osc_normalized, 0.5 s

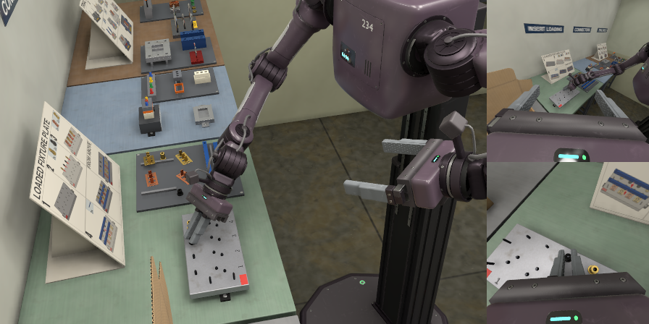R 560 -42 42, 64 19 -74, 28 -96 0, 12. L 354 369 458, 43 -86 -29, -89 -45 3, 110. Base. Camera 781 919 991, -29 -74 -60, -91 41 -7

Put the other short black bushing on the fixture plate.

[-0.002, -0.023, 0.115, 0.000, 0.000, 0.000, 0.58, 0.000, 0.000, 0.000, 0.000, 0.000, 0.000, -1.00, 0.000, 0.000, 0.000]
